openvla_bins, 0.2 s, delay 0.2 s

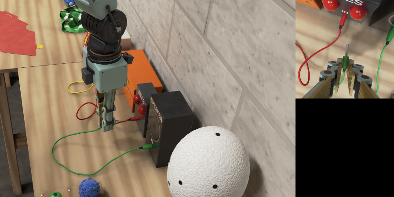R -125 70 1238, -5 77 64, 47 58 -66, 12. Camera 912, 9 -78 -62

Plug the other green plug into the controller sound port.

120 108 158 127 137 136 0
